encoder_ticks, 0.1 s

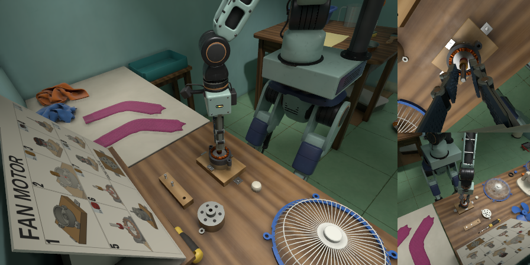R joints -31 35 -37 122 39 34 1, 434 -1 879, 0 1 -100, -58 -82 -1, 23. Torso joints 380. Base. Camera 789 385 1338, -46 -63 -63, -76 65 -10
1695,2450,1625,3440,2494,2440,2055,23,380,0,0,2048

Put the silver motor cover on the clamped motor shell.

1638,2405,1556,3431,2445,2499,2098,23,380,0,0,2048
